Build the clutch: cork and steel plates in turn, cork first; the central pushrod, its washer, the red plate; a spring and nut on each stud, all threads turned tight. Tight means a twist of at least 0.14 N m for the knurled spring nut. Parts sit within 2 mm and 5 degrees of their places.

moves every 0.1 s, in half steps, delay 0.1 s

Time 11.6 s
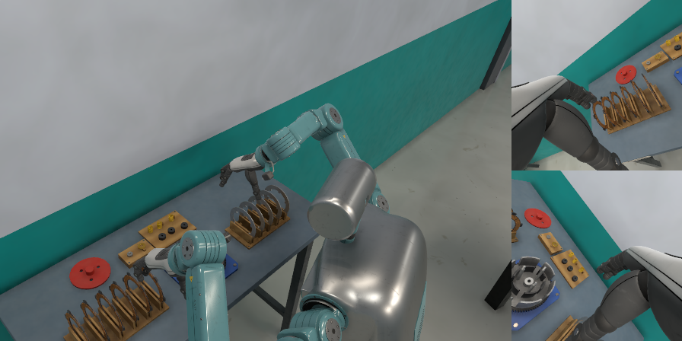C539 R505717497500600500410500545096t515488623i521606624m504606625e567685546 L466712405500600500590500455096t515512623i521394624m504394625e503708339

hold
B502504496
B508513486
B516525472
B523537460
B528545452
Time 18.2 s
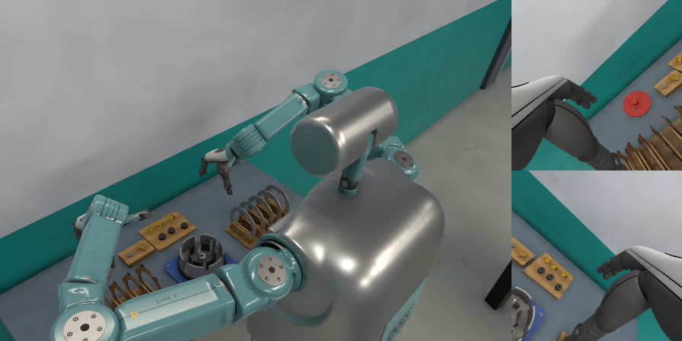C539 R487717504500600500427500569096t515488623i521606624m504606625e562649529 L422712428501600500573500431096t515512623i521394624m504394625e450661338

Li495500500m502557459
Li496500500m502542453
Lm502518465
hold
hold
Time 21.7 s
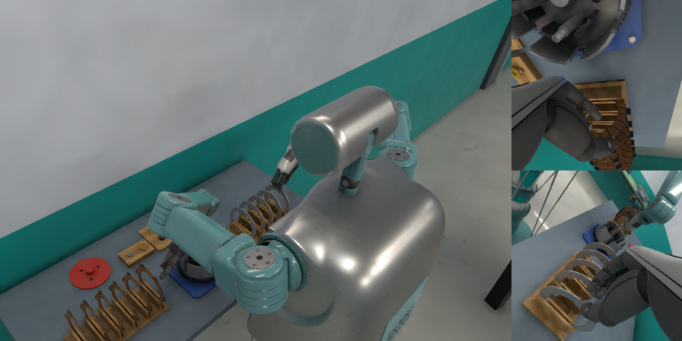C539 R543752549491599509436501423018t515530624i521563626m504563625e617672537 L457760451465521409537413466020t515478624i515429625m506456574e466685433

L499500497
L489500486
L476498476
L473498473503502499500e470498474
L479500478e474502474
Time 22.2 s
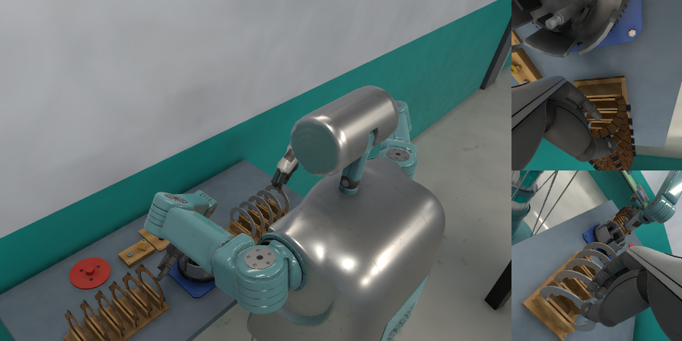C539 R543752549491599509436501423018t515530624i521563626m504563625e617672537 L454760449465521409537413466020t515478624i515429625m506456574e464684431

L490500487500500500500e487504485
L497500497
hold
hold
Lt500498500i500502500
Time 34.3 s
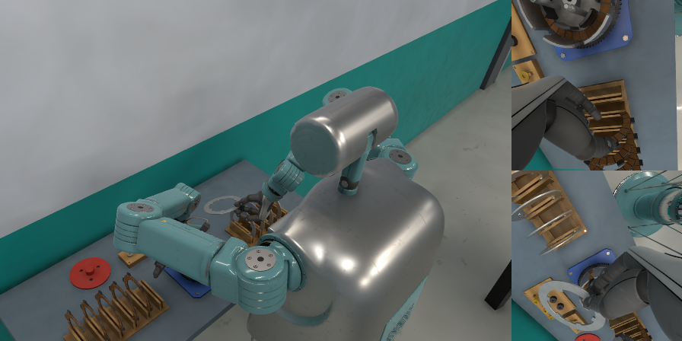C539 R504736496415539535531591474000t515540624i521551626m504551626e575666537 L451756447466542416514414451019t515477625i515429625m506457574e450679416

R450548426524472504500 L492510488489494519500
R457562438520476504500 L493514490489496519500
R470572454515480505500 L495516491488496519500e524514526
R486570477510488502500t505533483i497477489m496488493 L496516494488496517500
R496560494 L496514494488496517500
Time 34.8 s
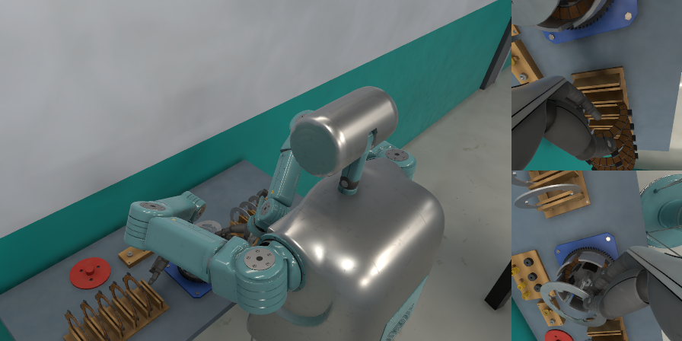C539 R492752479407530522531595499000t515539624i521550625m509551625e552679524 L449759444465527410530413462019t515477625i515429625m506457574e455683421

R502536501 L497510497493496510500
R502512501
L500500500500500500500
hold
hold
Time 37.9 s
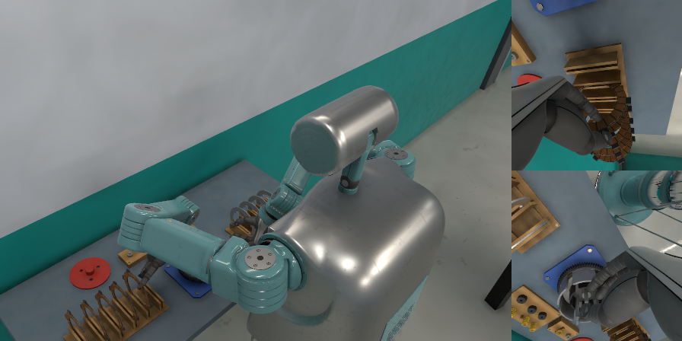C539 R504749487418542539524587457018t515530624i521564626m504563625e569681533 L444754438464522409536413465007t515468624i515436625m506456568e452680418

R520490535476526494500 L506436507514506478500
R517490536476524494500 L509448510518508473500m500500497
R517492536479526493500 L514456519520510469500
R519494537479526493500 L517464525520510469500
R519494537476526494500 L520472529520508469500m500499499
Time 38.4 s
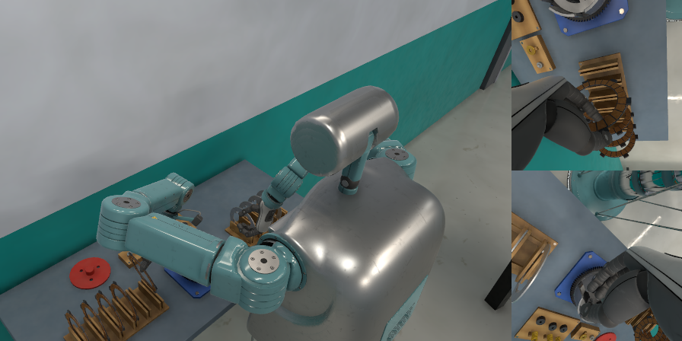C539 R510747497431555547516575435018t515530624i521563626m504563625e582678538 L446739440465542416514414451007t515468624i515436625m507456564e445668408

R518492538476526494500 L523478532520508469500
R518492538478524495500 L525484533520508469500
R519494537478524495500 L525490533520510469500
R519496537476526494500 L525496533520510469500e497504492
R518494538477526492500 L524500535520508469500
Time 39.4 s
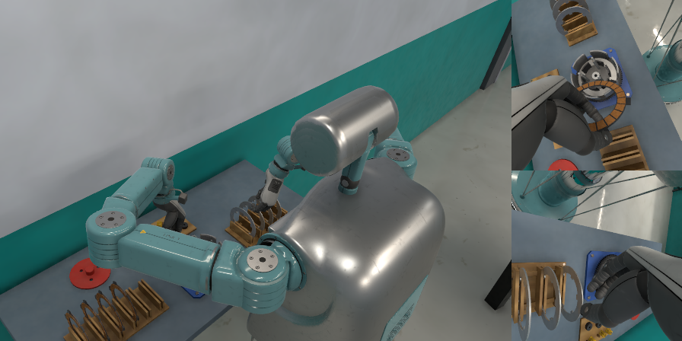C539 R521745517461581543484540410018t515530624i521563626m504563625e604672540 L460737459490582444461445426007t515468624i515436625m507455563e442671400

R520498539479526493500 L518522528520508469500
R520498539478526495500 L519526526520508469500
R520500539476526494500 L517528525520510469500
R519500541476526494500 L516532522521510468500
R519502541477524492500 L513536521523510468500
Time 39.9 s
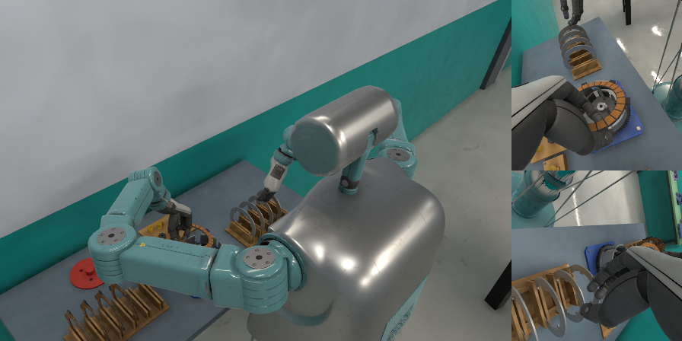C539 R527745527475591532464522409018t515530624i521563626m504563625e611671539 L466743467510591461443473423007t515468624i515436625m507455563e444682399

R518502538479524493500 L509542515522510470500
R518504538479526493500 L506544511519510471500
R520508539478526495500 L504548506518508473500
R519514537478524495500 L501554503517508477500
R513524525483518495500 L500558500510504487500
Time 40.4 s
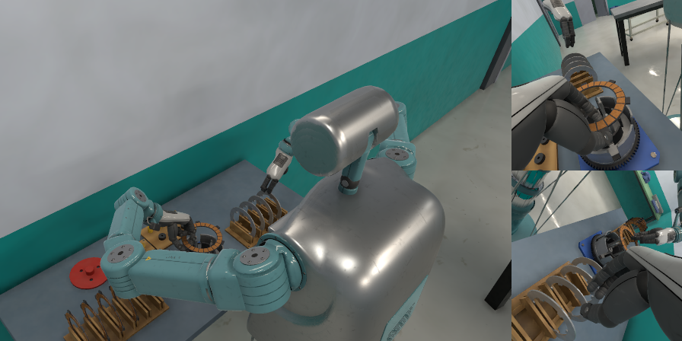C539 R533746537486598517444506417018t515530624i521563626m504563625e615673538 L469754472533591476433505426007t515468624i515436625m507455563e449696401

R506532516489512495500 L500554500e520522520
R504524506495506498500 L500534500500500500500e511508514
hold
R500500500
hold
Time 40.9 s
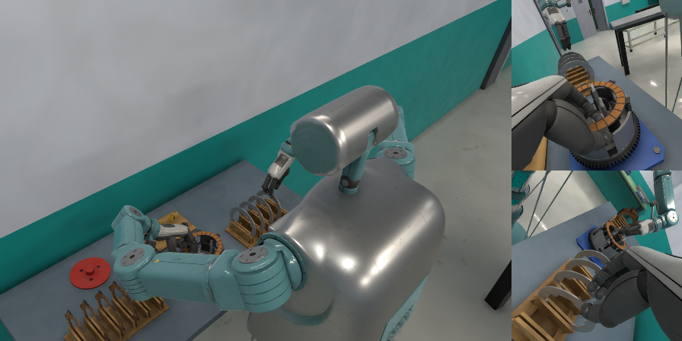C539 R535752541491599508436500423018t515530624i521563626m504563625e614676538 L469765472539590479432512427007t515468624i515436625m507455563e453701404

R498502499 L500500500
R497518501502500501500 L500510500497500503500
R497534503 L498518499494498504500
R496534505502500501500 L497522501
R497526503 L500520500
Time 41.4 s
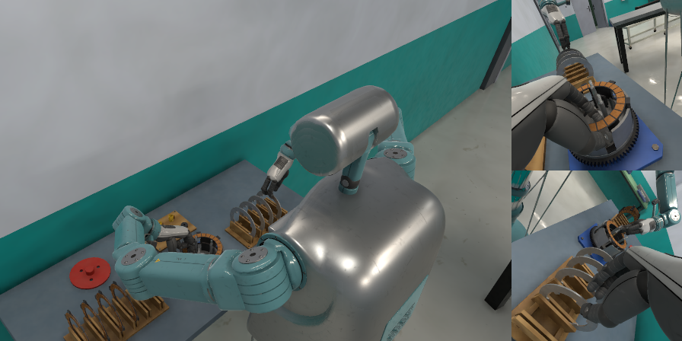C539 R534755541490599509436501423018t515530624i521563626m504563625e613677538 L469767472537590477433510427007t515468624i515436625m507455563e454702405

R499514502 L500512500
hold
R500500500
hold
Lt499505500i500497500
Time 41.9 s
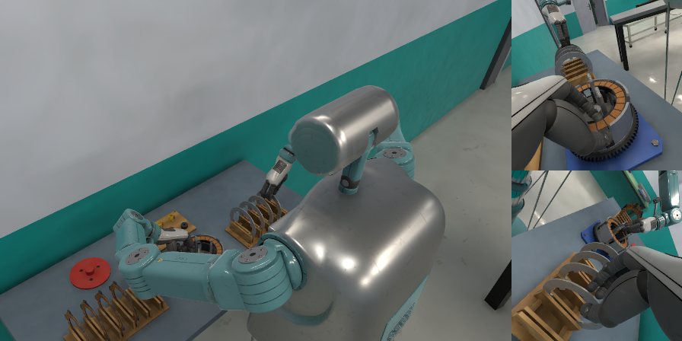C539 R534759542490599510436501423018t515530624i521563626m504563625e612679538 L469770472537590477433509427007t515468624i515436625m507455563e455703407

Lt499509500i500496500
Lt499510500
Lt499510500i499496499
Lt499507500i502495500
Lt499503500i502495500
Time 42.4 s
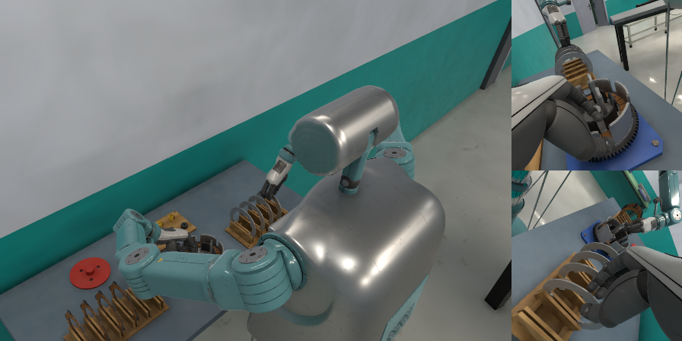C539 R534759542490599510436501423018t515530624i521563626m504563625e612679538 L469770472537590477433509427019t514477624i515432625m507455563e455703407

Li502496501
Li503498500
Li503499500
hold
Li502499500
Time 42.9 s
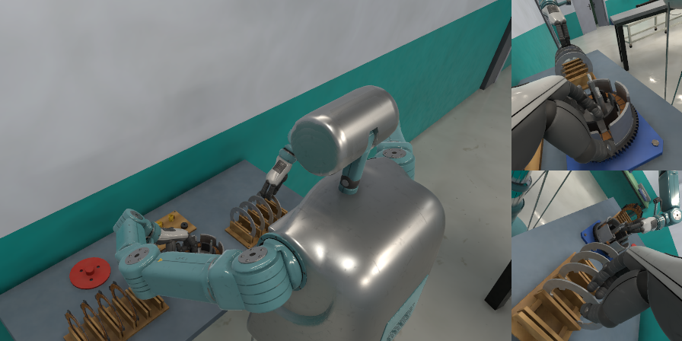C539 R534759542490599510436501423018t515530624i521563626m504563625e612679538 L469770472537590477433509427024t513480624i519427625m507455563e455703407

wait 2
Rt500502501i500496500m500497500 Lt502497500i496499500m500501511
Rt500504501i500494500m500495500 Li495501500
Rt500504500i500494500m500495500
Rt500506500i500494500m500494500 Li498503500
Rt500506500i500494500m500494500 Lt500497500i499502500
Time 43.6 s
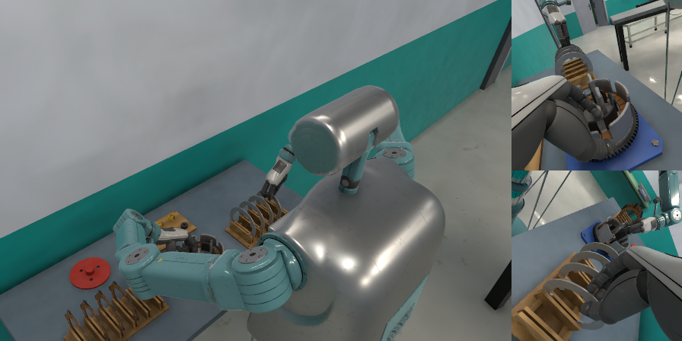C539 R534759542490599510436501423011t515533625i521559626m504559626e612679538 L469770472537590477433509427022t515478624i516426625m507457573e455703407

Rt500505500i500493500m500494500 Lt501489498i501510499m500500498
Rt500505500m500495500 Lt500499500i500500501m500500501
Rt500504500i500497499 Lt501493499i501508499m500500499
Rt501514495i499490496m501496498 Lt500506501i499496501m500500502
Rt503526488i498483492m501493495 Lt500505501
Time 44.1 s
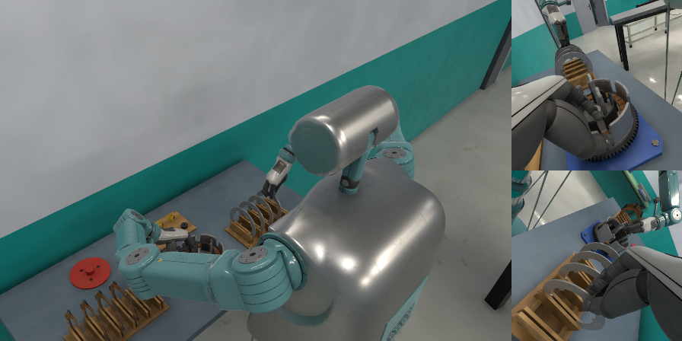C539 R534759542490599510436501423000t515538625i521553626m504552626e612679538 L469770472537590477433509427014t515473624i516431625m507456573e455703407

Rt505535481i497477488m501489493 L500494500
Rt504533482 L500466500
Rt504533483i497476488m500489494 L500436500499500502500
L497426497495498507500
R500494500e499490502 L497436492490496513500e467452475
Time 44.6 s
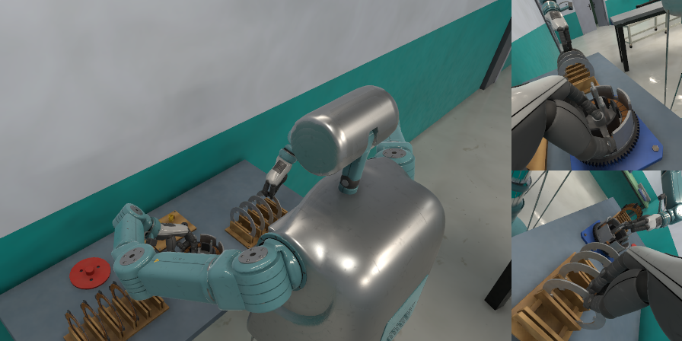C539 R534759542490599510436501423000t515540624i522552626m504551625e612679538 L469763472536590477433509427020t515477624i515429626m507456575e452700404

R500470500 L491458485486494522500
R500444500502498501500 L485476478482492527500
R501438498508492501500 L481488474481490529500
R501442498514484504500 L481492474481490529500
R500454496520478504500 L481496474481492529500
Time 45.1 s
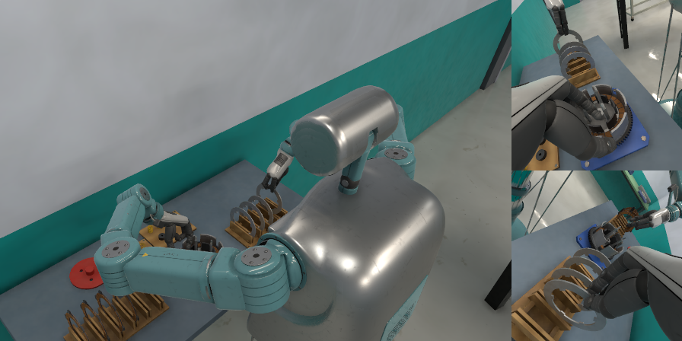C539 R534750541489599512438502421000t515540624i521551626m501551625e614675538 L465753467520592466438485423020t515477624i515429626m507456575e445689398

R499464493524472504500 L483498475481492529500
R499470493524470504500 L484500476482492525500
R498470490524470504500 L486500481487494520500
R497470488526470505500e504480500 L489500484488494519500
R494470484525472507500 L489500484488494517500
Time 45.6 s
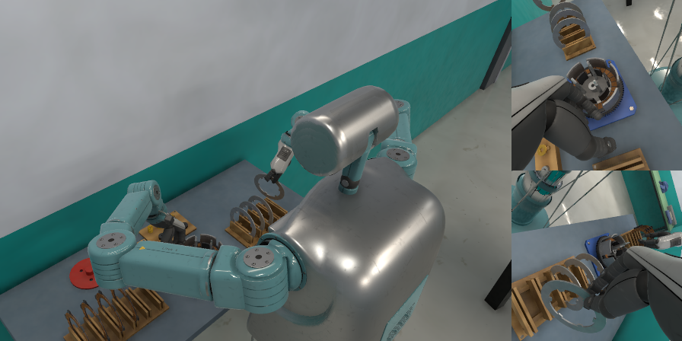C539 R533740540480594528459518411000t515540624i521551626m501551625e617670537 L460752460501588453451459423020t515477624i515429626m507456575e443682397

R491470481524472506500 L489500484488496517500
R490472478524470504500 L489502484488496517500
R487474475524470504500 L489502484488494519500e500482511
R484478471524472504500 L488502484488494519500
R483482469526472505500 L489502484490496518500
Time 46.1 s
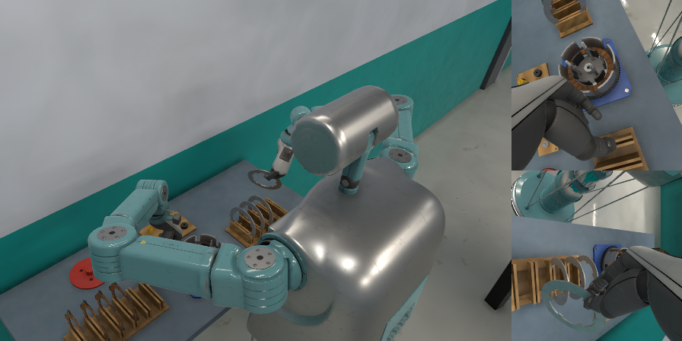C539 R530732536466584542482538409000t515540624i521551626m501551625e617667538 L457752456489581443463444426020t515477624i515429626m507456575e443678399

R480486465525470507500t503533483i498476487m504489494 L489504484490496518500
R477490462524470506500 L488504484488494519500
R476492461524470504500 L489504486488494519500
R475496458526472505500i498477488m497489494 L489504484488494517500
R475500456525472507500e461490505 L488504484488494517500
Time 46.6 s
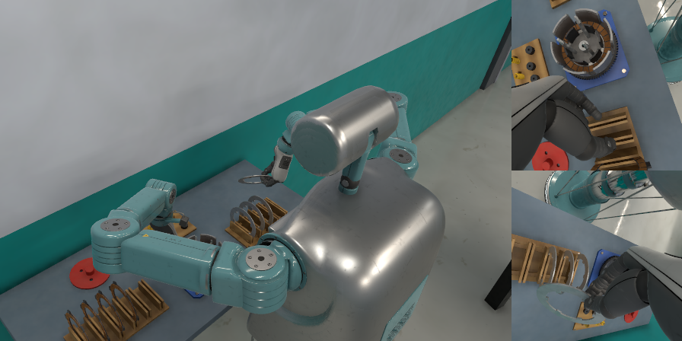C539 R524728527450571549504558419000t514540624i521550625m509552625e611665539 L453753451479572434477431432020t515477624i515429626m507456575e443676401

R474504454524470506500e455492504 L488504484488496519500
R473506453524470504500t507533482m501487493e450502504 L489504484488496519500
R471510452526470505500e445510502 L489506484488494517500
R468512449525470507500e439512499 L487506485490494518500
R467516446524472506500e433510499 L488508484488496519500
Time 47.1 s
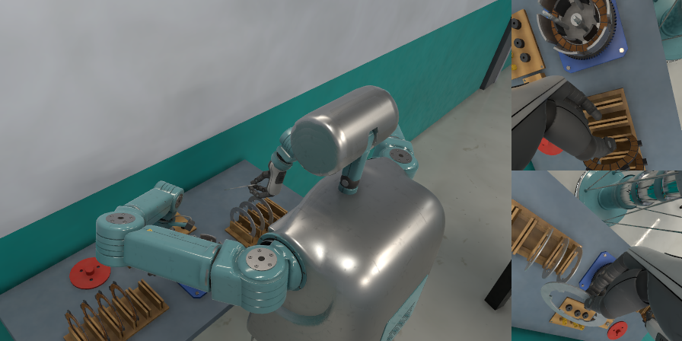C539 R516728514433557548521576438000t514540624i521550625m501551625e599665540 L449753446472560425492421439020t515477624i515429626m507456575e445675405

R467520446524472504500 L488506484488496519500
R463522445526470505500 L488506484488494517500
R463528440525470507500 L489506484488494517500
R462532437524472506500 L489510484488494519500
R457536438524472506500 L489510486489496519500
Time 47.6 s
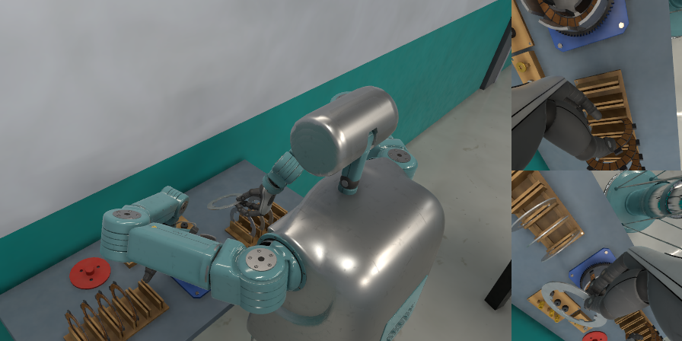C539 R506734499419543539530589465000t514540624i521550625m501551625e579670538 L446755442467547418508415448020t515477624i515429626m507456575e446677409

R456542437526470505500 L488510484488496517500
R456548435526470505500 L488510484488494517500
R464560443522474505500 L489514484488494517500e515510522
R475572458515480505500 L492516488488496519500
R487572479508490501500 L493516490489496519500
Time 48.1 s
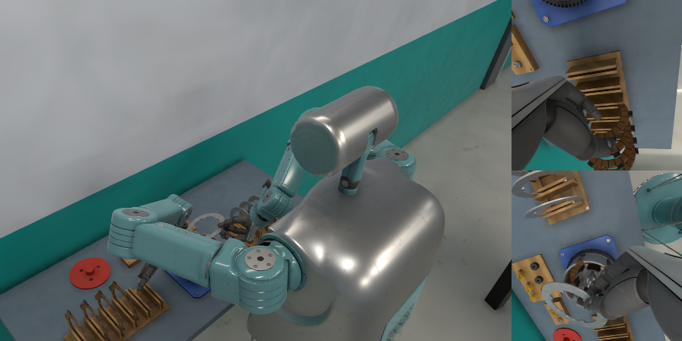C539 R494746482408531525531595494000t514540624i521550625m501551625e557680527 L442757437465532412525413459020t515477624i515429626m507456575e449679413

R496562494 L493518490490494518500
R500536500
R502512501500500500500
L500500500
hold
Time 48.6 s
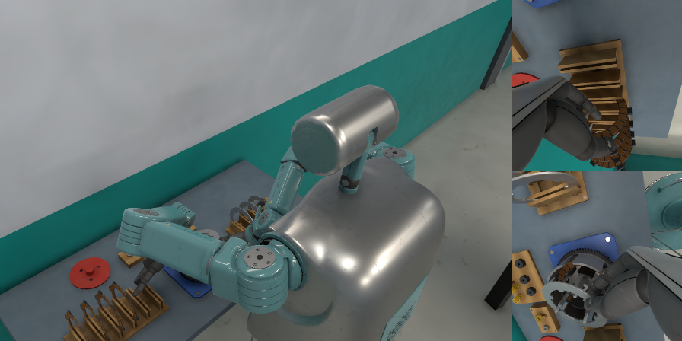C539 R492758479407530522530595499000t514540624i521550625m501551625e554689522 L441760435465522409536413466020t515477624i515429626m507456575e452683417

hold
hold
R502512501492502503500 L487500485
R502524501487504505500 L477500472499500502500
R502520501 L475500472
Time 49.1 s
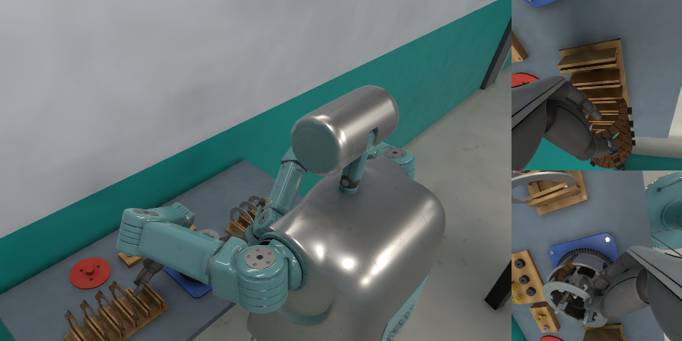C539 R492759479407530522530595497000t514540624i521550625m501551625e555689523 L440760434465522409536413465020t515477624i515429626m507456575e452683416

L481498479
Rt505534483m504487493 L490498489
L497500497
hold
hold
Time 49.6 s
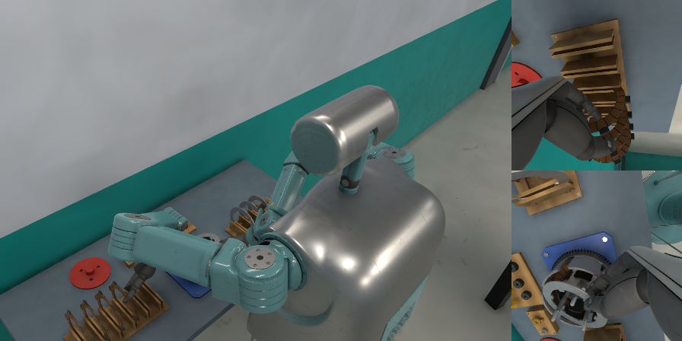C539 R492762479407529522529596493000t514539624i521550625m501551625e557691523 L436760430465521409537414466020t515477624i515429626m507456575e449682412

hold
hold
L502500501
hold
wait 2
R500498500t502519493i499488495m503494497 Lt500494500i500506500
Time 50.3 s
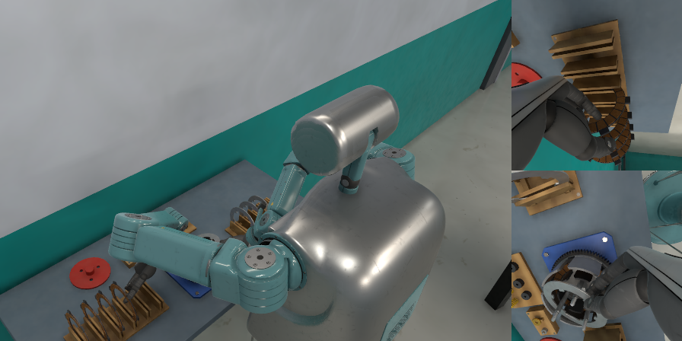C539 R492761479407529522529596493000t514539624i521550625m501550625e557691523 L436760430465521409537414466020t515477624i515429626m507456575e449682412

R498494499t500499500i500499500m500499500
R500492500i500501500m499501500 Lt500494500i500507500
R503492499t500499500i500501500m499502500 Lt500495500i500507500
R514490497t500499499i500503499m499503499 Lt500496500i500502500
R527486494t500499499i500507501m500503499 Lt500499500
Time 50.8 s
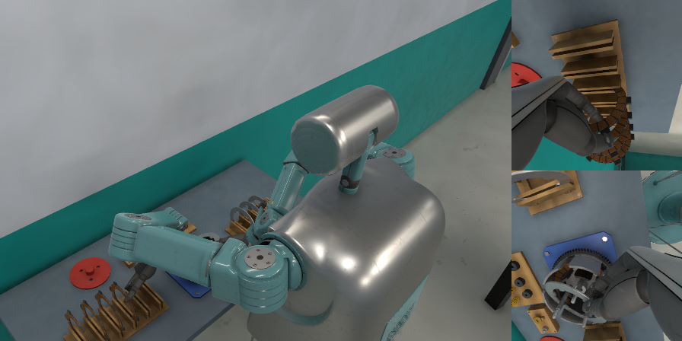C539 R493760479407529522528596493001t514535625i520550625m501552625e557691523 L436760430465521409537414466010t515471625i515436626m507456575e449682412

R529480493t501493499i500512499m499511500 Lt500495498i501508497m500500499
R525474498498502499500i500517500m501510501 Lt501489497i502515496m500500497
R517468505490510498500t501496500i500508499m502508501 Lt501485495i503518494
R511468514482520496500i500502500m503503500 Lm500500497
R512474523478526495500 Lt502484495m500500497
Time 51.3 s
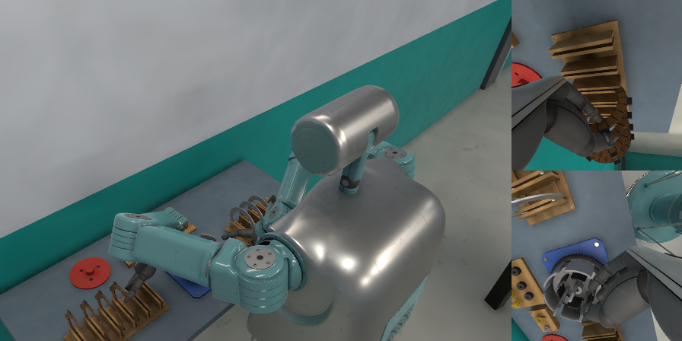C539 R499753479408531525529595487020t514530624i521566625m502563625e560688526 L436760430465521409537414466008t515470624i516438625m507456572e449682412

R514480528476528494500m501500500 L499496502m500500497
R516484529476528494500 L499472502m500500497
R514488528476528494500 L502446501501500498500
R513488530476526494500 L505430504506502492500m500500497e481446483
R515490531476526494500 L509430510509504484500
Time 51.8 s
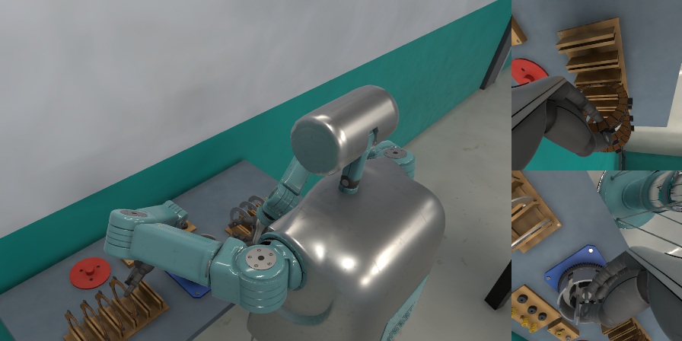C539 R503749487419543539527587460018t515530624i521563625m504564625e568685532 L436752430465522409536413465008t515470624i516438625m507456568e448678411

R515490531476526494500 L516444522514508478500
R513490530478526495500 L524462530518508473500m500500497
R512492532478526495500 L527472534520508469500
R514494532476528494500 L527476534520508469500
R514492532476528494500 L528478536520510469500m500499498
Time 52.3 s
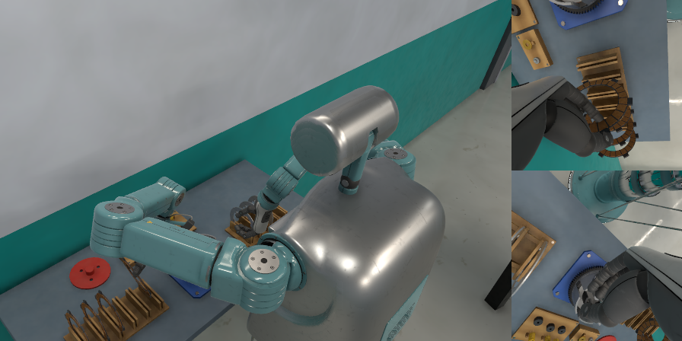C539 R507747496432557547518575436018t515530624i521563625m504564625e579682536 L442741437466544417512414450008t515470624i516438625m507456564e444668404

R514492532478526495500 L528480536520510469500
R514494532478526495500 L528484536520510469500
R514494532476526494500 L528488536520508469500
R514494532476526494500 L530490537520508469500
R514494532478526495500 L530492537520510469500
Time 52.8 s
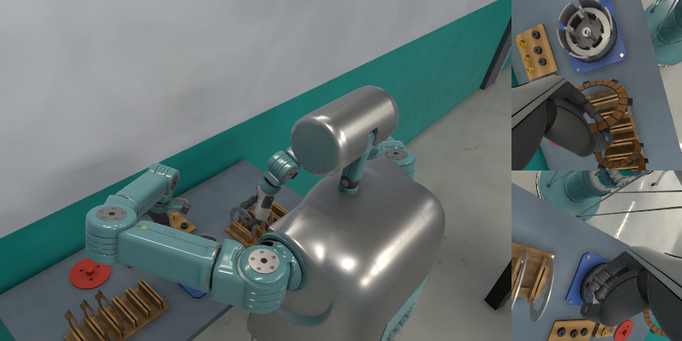C539 R512746504448570548504558419018t515530624i521563625m504564625e589679539 L450737448475567430484426435008t515470624i516438625m507455563e442667400

R515496535478526495500 L528494536520510469500
R515496535476526494500 L527496538520510469500e499510493
R513496534476526494500 L527502538520508469500e500514496
R513496534476526494500 L527504538520510469500
R513498534478528495500 L528510536521510468500
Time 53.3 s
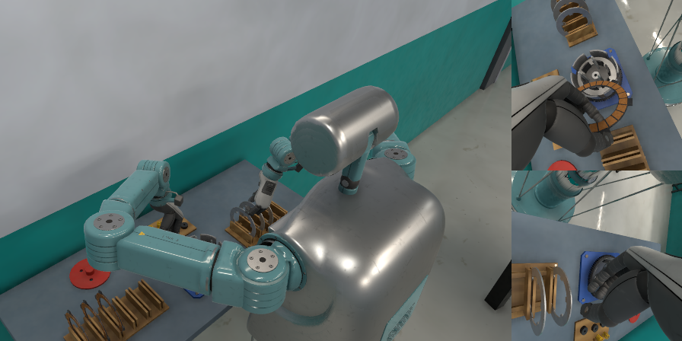C539 R516745512461581543487542410018t515530624i521563625m504564625e599678539 L457737457489582444462445426008t515470624i516438625m507455563e442670398

R515498535478528495500 L527514534523510468500
R516500533476526494500 L525522533522508470500
R515500535476526494500e522492499 L521526531520508469500
R515500535478526495500 L519534526520510469500
R515500535478526495500 L515540522520510469500
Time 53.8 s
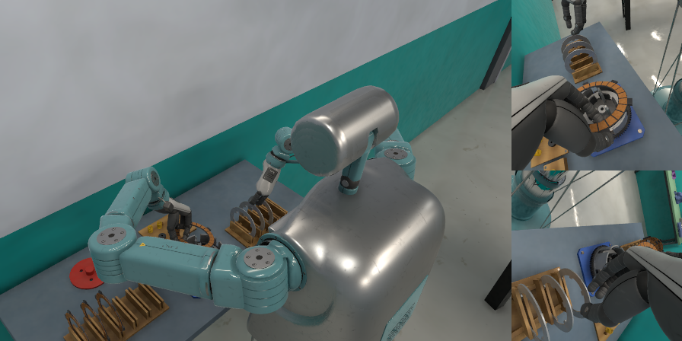C539 R521745522477592531463521409018t515530624i521563625m504564625e606677539 L466743468513592462441476422008t516470624i516438625m507455563e443680399

R515504535476526494500 L511544514520510469500
R515506535476526494500 L507548510522510470500
R513508534478526495500 L502554505518508473500
R512514532479524493500 L501558503515508476500
R510524522483520495500 L500558500510504487500
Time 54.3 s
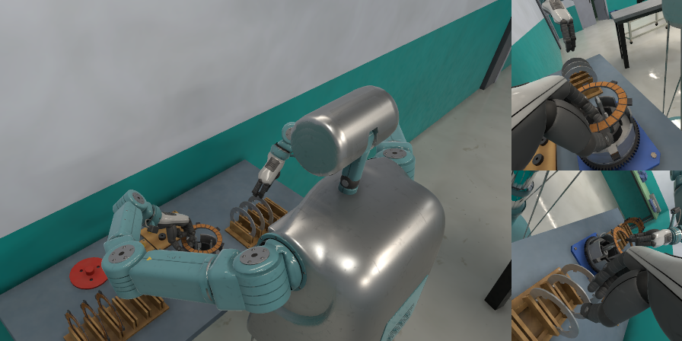C539 R526747531487598515443505418018t515530624i521563625m504564625e610678538 L469756472535591477433507426008t516470624i516438625m507455563e448695401

R506530511488514497500 L500554500
R502522505 L500534500t503485496i502516495
hold
L498500499500500500500
hold
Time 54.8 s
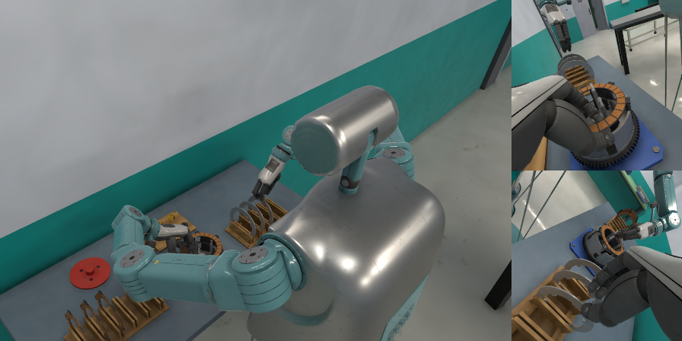C539 R527752533490599509436501423018t515530624i521563625m504564625e610680538 L469765472538590479432512427008t518469624i516437626m507455563e453702404

hold
R499518502 L500510504504508502500t499485495
R498534504 L499518506505514502500
R498538505 L502522505
R498528505 L501520503500504500500
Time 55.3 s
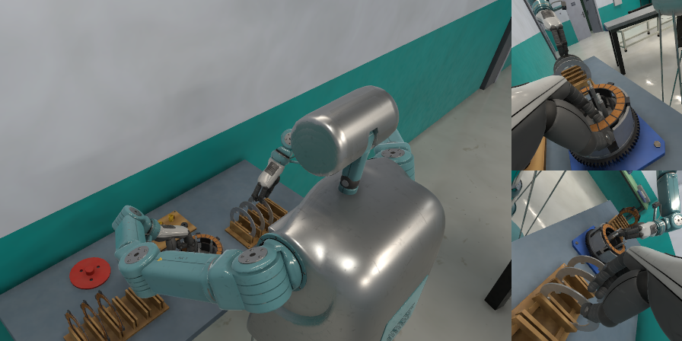C539 R527756533490599509437501423018t515530624i521563625m504564625e609682537 L469767473536591479428513432008t517469624i515437626m507455563e455702407

R498516499 L501512498
hold
L500500500
hold
Rt500502500i501497500m500497500 Lt499489497i502513496
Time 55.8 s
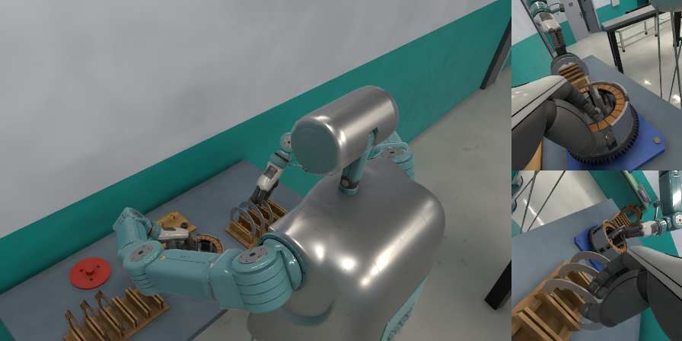C539 R526759534490599509437501423018t515530624i521563625m504564625e608684537 L469770473536591478427513432008t517469624i515437626m507455563e457703410

Rt500504500i501495500m500495500 Lt500496499i501504499
Lt500501500i500499500
Rt500504500i500495500m500495500 Lt500501500i500499500
Rt500504500i500495500m500495500 Lt500502500i500498500
Ri500495500m500495500 Lt500502500i500498500
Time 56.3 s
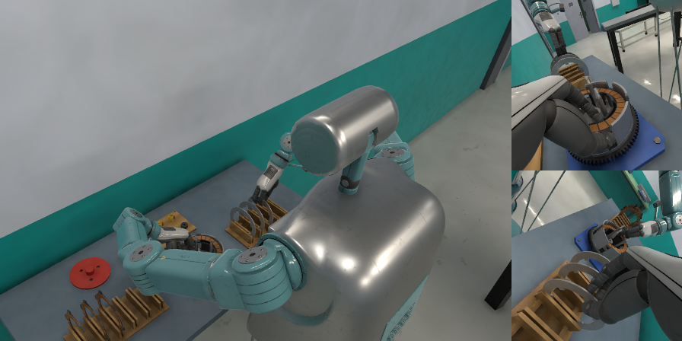C539 R526759534490599509437501423009t515534624i521558625m504559625e608684537 L469770473536591478427513432011t517471624i515435626m507455563e457703410

Rt500504500i500494500m500495500 Lt500505500i500493500m500500502
Rt500504500i500495500m500495500 Lt499507500m500501506
Rt500504500 Lt499505500m500502507
Rt501506498i499495498m501498499 Lt498502500m499502508
Rt502519492i498487493m501495496 Li500500499m499500506
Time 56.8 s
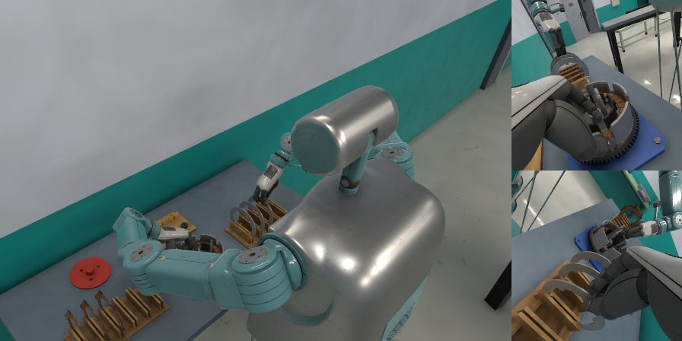C539 R526759534490599509437501423000t515538625i522553626m504552626e608684537 L469770473536591478427513432020t517478624i515429626m507457569e457703410

Rt504530485i498480489m501491494
Rt504532483i498478488m501490494 L500494500
L500464500m500500501e479478484
Rm500489494 L498434499499500502500m500500501
Rt504530484 L496426494496498509500
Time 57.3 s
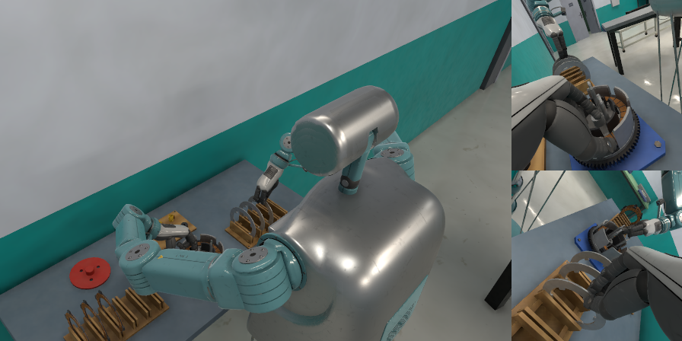C539 R526759534490599509437501423000t516540623i521552625m506551625e608684537 L469764473536591478427513432020t515478624i515428625m506457573e455702408

R500494500 L492436488491494516500
R502470501 L485458480486490522500
R500444500e511470505 L480478471482490527500
R500436500508492501500e511464505 L479488469481490529500
R501444498514484502500 L477494468480488531500
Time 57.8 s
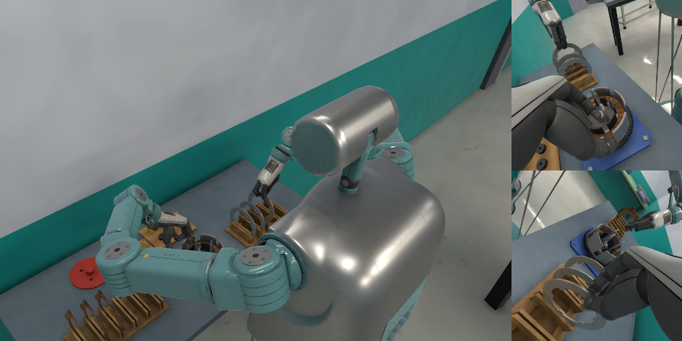C539 R526751534490599510437501422000t515540623i521552625m501551624e609681538 L465753467520593469432491428020t515478624i515428625m506457574e446691399

R499458497520476504500 L475496467480488531500
R498468495524472506500 L477498468481490529500
R499472493526470505500 L482500472485492524500e490468493
R500472491524472504500 L484500478487492520500e493474497
R500472491524472504500 L485500480488494519500
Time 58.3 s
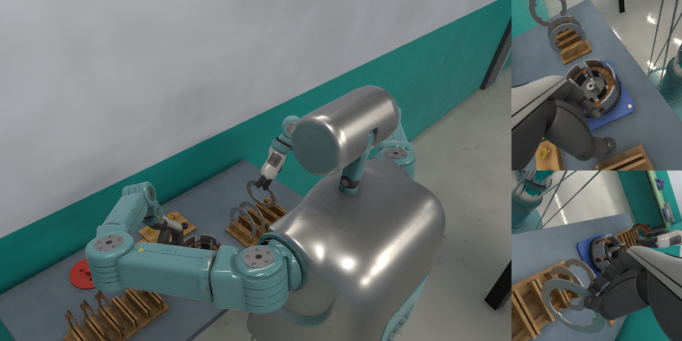C539 R526741533482595527457516411000t515540623i521552625m501551624e611675538 L458752459500590456445463425020t515478624i515428625m506457574e443682395

R498472490524470504500t503530484i498477488 L485500480488494519500
R495472487525470507500 L485502480488494519500
R493472482525470507500 L486502481489494519500
R492472479524472504500 L486502481489494519500
R491476476524472504500 L485502480488494517500
